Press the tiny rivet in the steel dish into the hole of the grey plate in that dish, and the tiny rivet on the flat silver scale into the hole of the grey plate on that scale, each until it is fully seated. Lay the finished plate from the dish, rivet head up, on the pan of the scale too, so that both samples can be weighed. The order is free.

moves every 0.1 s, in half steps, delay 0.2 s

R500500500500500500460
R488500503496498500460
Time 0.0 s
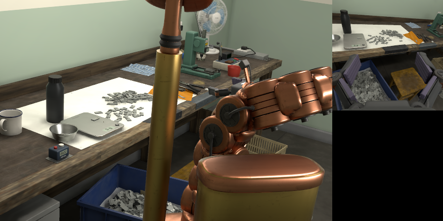C520 R557610623443512581579479558096e604577518

R464502507490494502460
R431506514483490503460
R405510520476486504460
R388512523471484502460
R386514522470484497467
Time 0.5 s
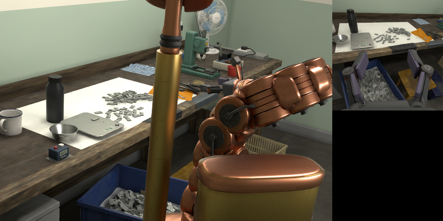C520 R544611626437520575575488566063e598570527

R384518521471484495500
R383524523469484495500
R376528524468482492500
R370532523468482487500
R371538526471484482500e367482581
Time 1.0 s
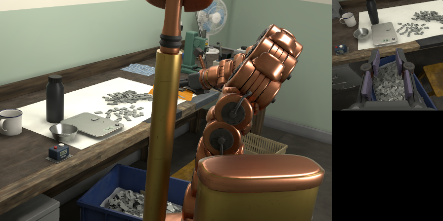C520 R512617632428543555563506578030e571555550

R369544525474484479500e374498576
R371548526475486477500e360508569
R370552528479488475500
R371558526483490475500
R373562527489492475500
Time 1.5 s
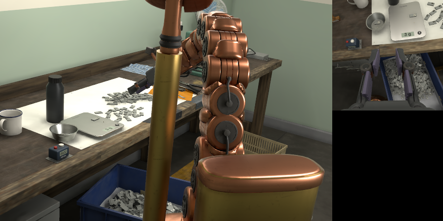C520 R481627639433566533554514583030e540553567

R375566526494494475500
R384564525497496479500
R394564523500498482500
R404562521500498485500
R412558518502498486500e444566540
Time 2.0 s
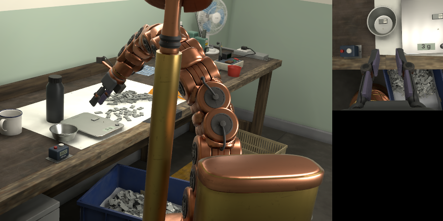C520 R444645647450584522551508585030e499571582

R419558517501500487500e447560543
R424560517501500489500e451564543
R429566520502500492500e451572543
R452562517503500495500e461560531
R478558510
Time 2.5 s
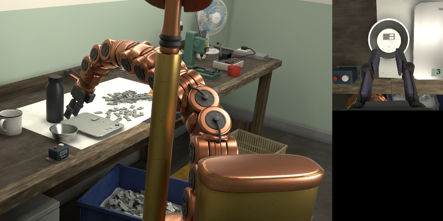C520 R424659651461589521551502586030e487585592

R497538505
hold
R504502502
hold
hold
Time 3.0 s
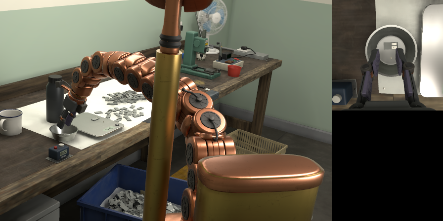C520 R419669652462590522551500586030e481595596

hold
R507518503500502500480
R513536506500504500500
R511540505
R504532502
R501522498
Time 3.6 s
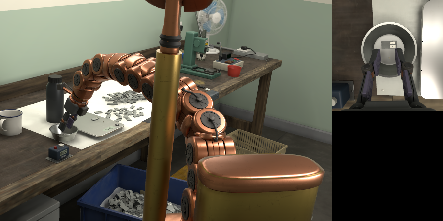C520 R421674653462590523552500585020e481597597

R501516498
hold
hold
hold
hold
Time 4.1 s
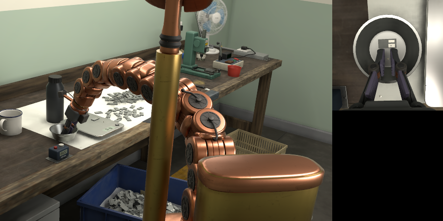C520 R421679653462590523552500585010e481599597

R500502500
R500504500
hold
hold
hold
R500502500
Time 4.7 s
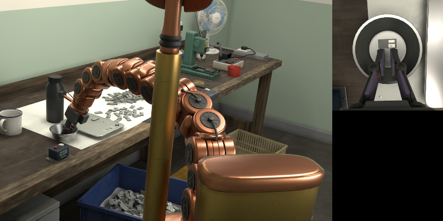C520 R421679653462590523552500585010e481599597

R500504500
R500504500
hold
hold
R500502500
R500504500
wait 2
R502502501
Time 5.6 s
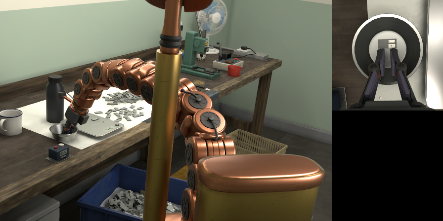C520 R421680653462590523552500585010e481600597

R503498499
hold
R500498500
hold
hold
R500500500500500500490
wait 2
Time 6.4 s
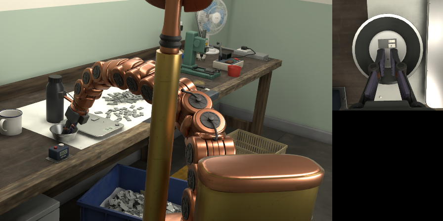C520 R421680653462590523552500585008e481600597

hold
hold
hold
hold
hold
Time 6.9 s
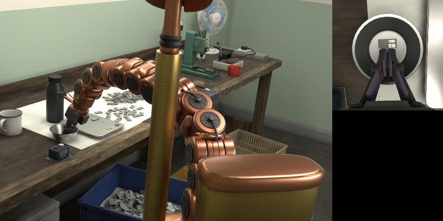C520 R421680653462590523552500585002e481600597

R502480501502500501500
R503466499504500506500
R502472496508500515500e514478475
R505494498513500524500
R513502501514500526500
R516498503515500525500
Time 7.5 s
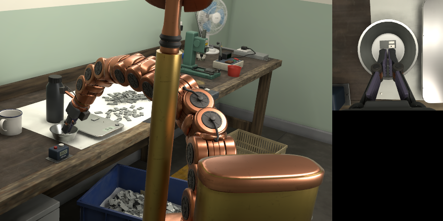C520 R421675653458587526552500585002e482596594

R511500501513500519500
R506498501512502517500
R504500500509502513500
R504502500e506494507
hold
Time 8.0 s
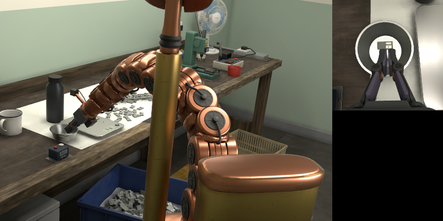C520 R424675653440572536552500585002e485594588

hold
hold
R500500500
hold
R491504505
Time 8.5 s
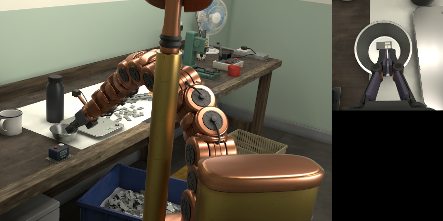C520 R424675653439570538553500585002e486593589

R476510513
R469514519
R469510519
R481508513
R490504507
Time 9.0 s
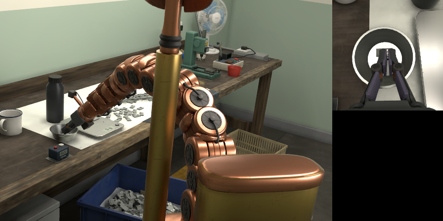C520 R419677656439570537552500585002e484596591

hold
R500500500
hold
R500502500
hold
